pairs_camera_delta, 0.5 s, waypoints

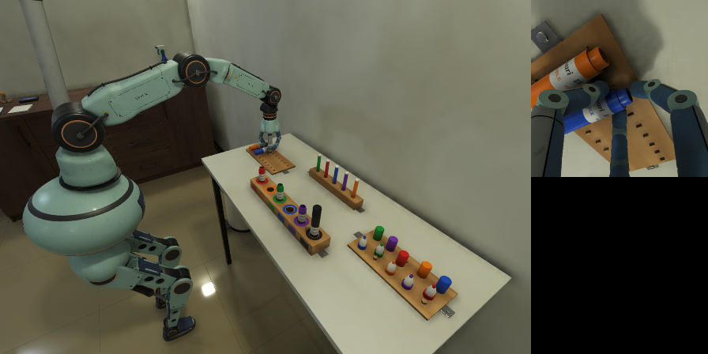R 22 -139 1209, 2 82 58, 86 28 -42, 28, tips 0 -22 147, 19 11 147, -19 11 147. Base. Camera 609, -2 -82 -58

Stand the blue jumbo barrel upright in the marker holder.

position x=+0 y=+0 z=+0 grip=-23 thumb thumb_x=+0 thumb_y=+13 thumb_z=-5 index index_x=-15 index_y=-9 index_z=-7 middle middle_x=+15 middle_y=-9 middle_z=-8 | base forward=+0 left=+0 turn_left=+0.0
